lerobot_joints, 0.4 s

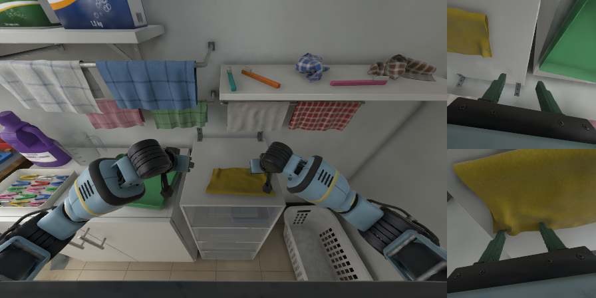R joints 64 29 -55 103 32 -90 51, 550 -156 898, 47 -1 -88, -5 100 -3, 68. L joints 62 34 -48 122 30 -95 50, 511 151 985, 61 -9 -79, 14 99 0, 60. Torso joints 473. Base. Head 0 43. Camera 151 0 1398, 73 0 -68, 0 -100 0
{"right_j1.pos": 63.9, "right_j2.pos": 29.3, "right_j3.pos": -55.1, "right_j4.pos": 103.1, "right_j5.pos": 31.6, "right_j6.pos": -89.8, "right_j7.pos": 50.8, "right_grip.pos": 62, "left_j1.pos": 61.8, "left_j2.pos": 33.6, "left_j3.pos": -48.3, "left_j4.pos": 122.4, "left_j5.pos": 29.8, "left_j6.pos": -94.9, "left_j7.pos": 50.4, "left_grip.pos": 55, "t1.pos": 472.8, "forward.pos": 0.0, "left.pos": 0.0, "turn_left.pos": 0.0, "pan.pos": 0.0, "tilt.pos": 43.1}

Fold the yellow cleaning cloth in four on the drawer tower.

{"right_j1.pos": 63.6, "right_j2.pos": 29.9, "right_j3.pos": -55.2, "right_j4.pos": 103.2, "right_j5.pos": 31.3, "right_j6.pos": -89.6, "right_j7.pos": 50.5, "right_grip.pos": 68, "left_j1.pos": 61.9, "left_j2.pos": 33.5, "left_j3.pos": -48.3, "left_j4.pos": 122.4, "left_j5.pos": 29.8, "left_j6.pos": -95.0, "left_j7.pos": 50.4, "left_grip.pos": 55, "t1.pos": 472.5, "forward.pos": -0.2, "left.pos": 0.0, "turn_left.pos": 0.0, "pan.pos": 0.0, "tilt.pos": 43.1}
